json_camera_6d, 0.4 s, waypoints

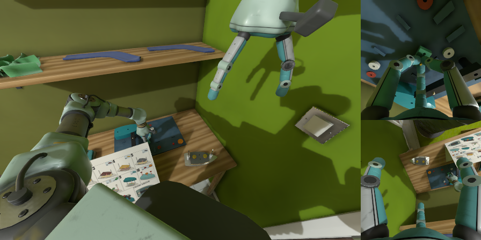R 131 -85 268, 0 72 70, -91 -30 30, 142, tips 0 -82 147, 71 41 147, -71 41 147. L -242 138 859, -1 72 70, 16 69 -71, 0, tips 0 8 146, 7 -4 146, -7 -4 146. Base. Camera 746, 0 -71 -70
{"right": {"position": [0.131, -0.085, 0.268], "rotation": [-0.423, 0.632, -0.649, -0.906, -0.295, 0.303], "gripper": 0.142, "thumb": [0.000, -0.082, 0.147], "index": [0.071, 0.041, 0.147], "middle": [-0.071, 0.041, 0.147]}, "left": {"position": [-0.242, 0.138, 0.859], "rotation": [0.987, -0.108, 0.121, 0.162, 0.689, -0.707], "gripper": 0.000, "thumb": [0.000, 0.008, 0.146], "index": [0.007, -0.004, 0.146], "middle": [-0.007, -0.004, 0.146]}, "base": [0.000, 0.000, 0.000]}

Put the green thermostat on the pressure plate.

{"right": {"position": [0.131, -0.085, 0.268], "rotation": [-0.423, 0.633, -0.648, -0.906, -0.296, 0.302], "gripper": 0.142, "thumb": [0.000, -0.082, 0.147], "index": [0.071, 0.041, 0.147], "middle": [-0.071, 0.041, 0.147]}, "left": {"position": [-0.243, 0.114, 0.835], "rotation": [0.987, -0.108, 0.122, 0.163, 0.688, -0.707], "gripper": 0.000, "thumb": [0.000, -0.002, 0.140], "index": [-0.008, 0.004, 0.136], "middle": [0.009, 0.006, 0.135]}, "base": [0.000, 0.000, 0.000]}
